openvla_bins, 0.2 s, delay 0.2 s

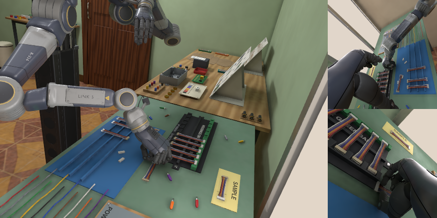R -27 178 757, -10 89 44, 93 24 -27, 3, tips 12 33 107, 19 59 109, 7 45 63, -10 43 56, -22 42 51. L -101 -268 909, -11 98 19, -9 -20 98, 96, tips 15 12 123, 21 -106 124, 4 -106 125, -13 -107 122, -28 -104 102. Base. Camera 490, 12 -89 -44

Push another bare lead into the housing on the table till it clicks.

128 128 128 128 128 128 20 128 124 129 128 130 128 128 128 128 128 128 128 128 128 128 128 128 128 128 128 128 255 128 128 128 128 128 128 128 128 128 128 128 128 128 128 128 128 128 128
